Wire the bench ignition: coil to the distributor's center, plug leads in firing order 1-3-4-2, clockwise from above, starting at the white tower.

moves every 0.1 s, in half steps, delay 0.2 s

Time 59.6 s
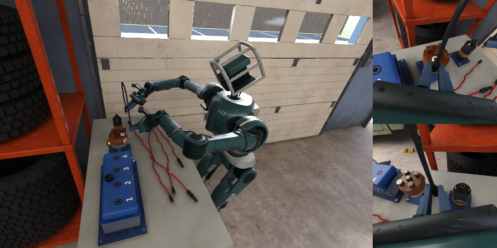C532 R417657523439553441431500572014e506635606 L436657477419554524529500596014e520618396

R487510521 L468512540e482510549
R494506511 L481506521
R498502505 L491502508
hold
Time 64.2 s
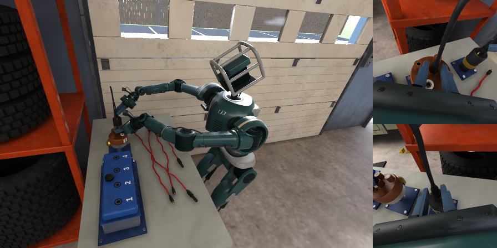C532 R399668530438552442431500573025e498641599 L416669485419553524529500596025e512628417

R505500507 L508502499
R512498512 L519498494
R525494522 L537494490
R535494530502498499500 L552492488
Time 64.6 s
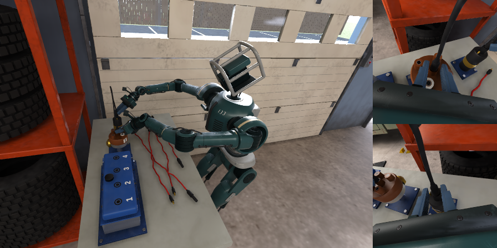C532 R400668531438553442431500573025e499640600 L417669485419553524529500596025e512628417

R542494532505496498500 L559494496496502495500
R545496528514492496509 L562498501491504489512
R549500527522486495500 L562500506486508482500
R551502526530482493500 L563504509481512478500e507452497
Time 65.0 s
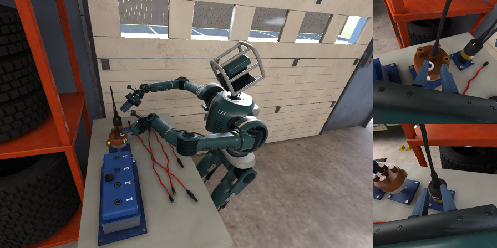C532 R408667538440555442430498571025e506638605 L428668483420556524530502596027e514626409

R549504527533482494500 L566510506480514474500e505456502
R547510532533482494500 L566514502480514474500
R542516536532480493500 L564516496480512474500
R539518540532480493500 L563518494478512475500
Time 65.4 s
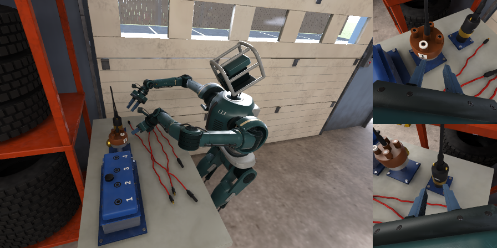C532 R419667544449570449421486560034e511634609 L443669484433571521539509592037e516617407

R536520543532482493500 L563522494478514475500
R535522544532482493500 L564522492480512474500
R530524544532480493500 L564522492480512474500
R529524546532482493500 L563522490481512476500
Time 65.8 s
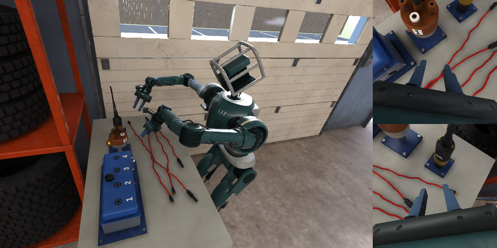C532 R428671553460583462413478543034e514632611 L457673483450585514550515585037e516613407

R530524548534482492500 L562522488481512476500
R529524546534482492500 L562522486480512474500
R527526547532482493500 L562522486478514475500
R525526548532482493500 L562522486478514475500
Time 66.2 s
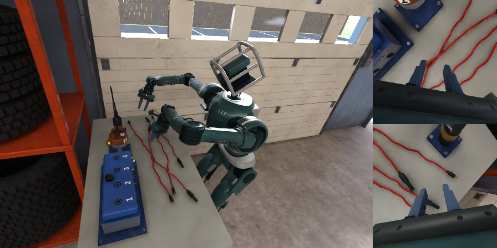C532 R434677563470593479406475524034e516631612 L471678480468595504561517577037e517611408

R525526548532482493500 L562522488480512474500
R525526548533480494500 L562524486481512476500
R523526547533480494500 L561526484481512476500
R523526547532482493500 L562524486478512475500
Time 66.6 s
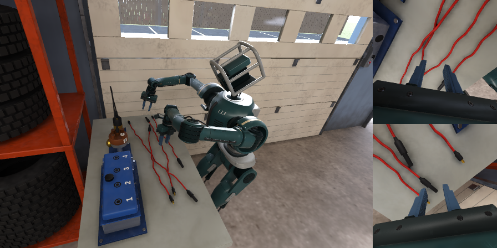C532 R440683574476597499403476504034e518631613 L485683477486599491572516567037e516611411

R522530545532482493500 L560526487478512475500e492504526
R521532543532482493500 L557530486481512476500
R518536536532482493500 L551534486481512476500
R514542527533482494500 L543540488480512474500
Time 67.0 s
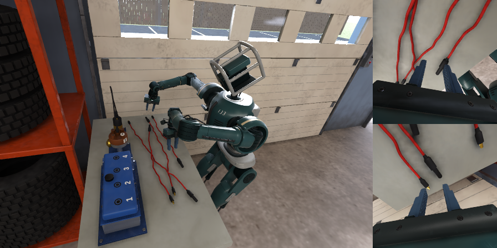C532 R445689584480596519403483484034e520630614 L499689473503597475581512558037e514613416

R507542516533482494500 L526542491480514474500
R502536510530482493500 L512540493481514476500
R498526505524486494500 L503530497483510481500
R499516503518490496500 L501518497488506488500
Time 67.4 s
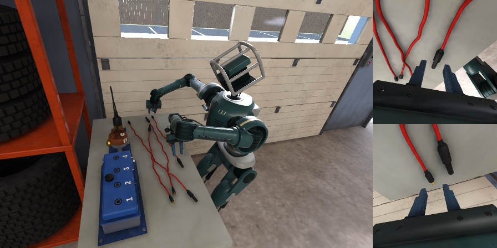C532 R448698590480590540406494468034e518632613 L507698471518590460588504547037e511619423

R500506500510494498500 L502506499495504493500
hold
hold
hold
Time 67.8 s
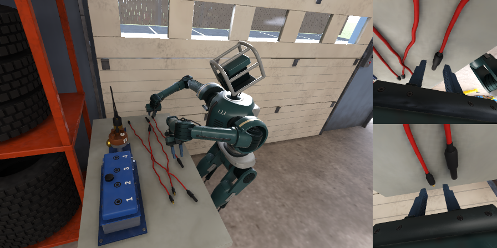C532 R448701590480585548408500461034e514635611 L507701470523585452590500543037e510623429

R504512500501496502500 L505514496
R507524501501492502500 L510526493
R507532501500494500500 L508530494498498501500
R504530500498496501500 L505530498
R502524499 L502524499
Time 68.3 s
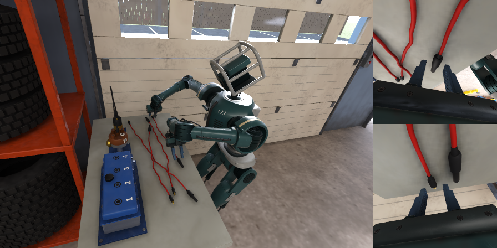C532 R448703590478585548409500458034e515635611 L508704470523585452590500543037e510625429

R500512500 L500514500
R500506500
R500504500
hold
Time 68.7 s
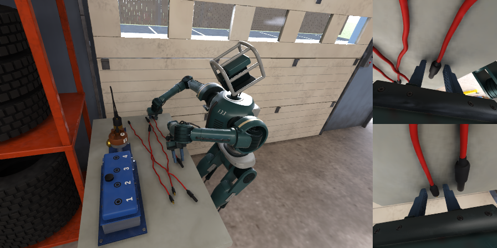C532 R449708590477585547410499457034e515636611 L509708469523585452590500544037e510628429

R500504500500500500466 L500506500501500502463
hold
hold
hold
L491504495
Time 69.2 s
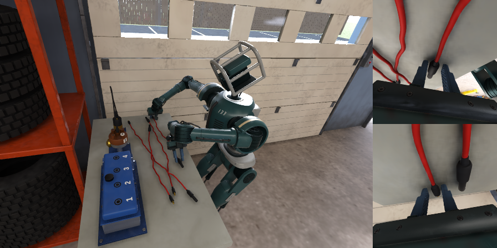C532 R450708591477585548410500457023e515636611 L510708470523585452590500544025e510628429

hold
hold
hold
R497490497492504501500 L494494496503498507500
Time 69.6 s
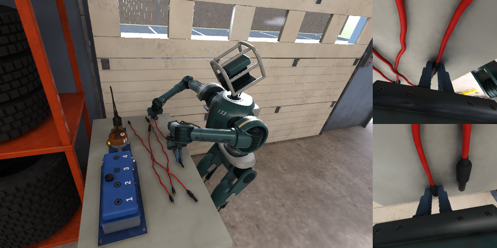C532 R449708591477585548410500457014e515636611 L509708470524585453590500544013e510628429

R496474495484508503500 L493480499508494514500
R500446496477512503500 L497456503516490521500
R502420495471516504500 L496434506520486526500
R502412495467518506500 L494426507522486525500
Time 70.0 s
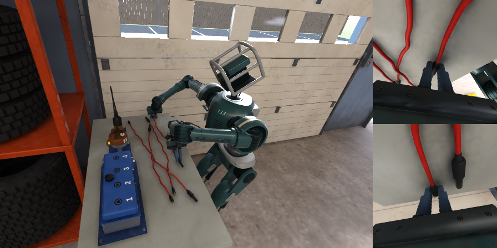C532 R449706590477587543408496460014e516635612 L508706470520587456589503546012e510625427

R499412492467520504500 L494426507522486525500
R495412485469518503500 L493426505522484525500
R494414476469518505500 L491426504520484526500
R491422460467518506500 L485428500521486528500
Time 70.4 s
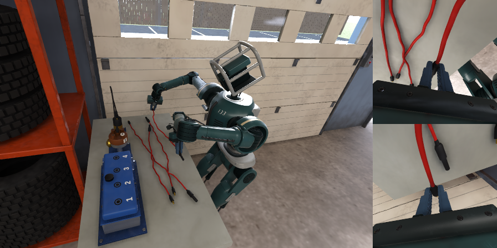C532 R449687589479595524404485475014e524628615 L507691471505596472582512556012e514613415

R487430445467518504500 L477430497523486527500
R481442427469518503500 L465434489522486525500
R479456417469518505500 L454440485520486526500e537472451
R477468414467520506500 L445448480521486528500
